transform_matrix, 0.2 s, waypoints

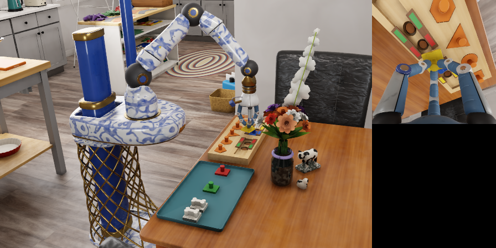R 470 215 838, -1 0 -100, -40 92 0, 14, tips 0 -15 147, 14 8 146, -12 7 147. Base. Camera 943 -1432 1604, -39 83 -41, 91 40 -6
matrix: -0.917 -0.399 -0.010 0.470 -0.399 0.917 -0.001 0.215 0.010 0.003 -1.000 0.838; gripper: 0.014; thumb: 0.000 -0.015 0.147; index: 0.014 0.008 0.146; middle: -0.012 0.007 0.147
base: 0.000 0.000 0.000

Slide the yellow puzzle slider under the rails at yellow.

matrix: -0.853 -0.522 -0.007 0.474 -0.522 0.853 0.009 0.280 0.001 0.011 -1.000 0.838; gripper: 0.000; thumb: 0.000 -0.011 0.145; index: 0.009 0.005 0.144; middle: -0.007 0.004 0.144
